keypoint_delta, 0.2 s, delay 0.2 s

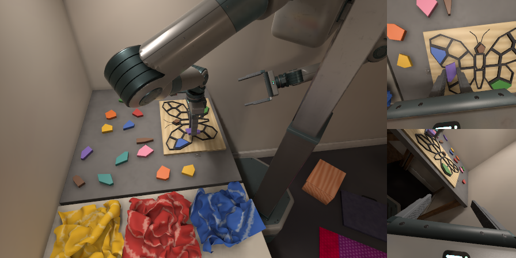R 300 634 959, -91 41 3, -27 -66 71, 128. L 28 641 663, 0 100 0, -21 0 98, 31. Base. Camera 691, 3 69 72, 100 -5 0

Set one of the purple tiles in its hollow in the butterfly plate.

R500500500 L437499600470500472530501531 B500500500
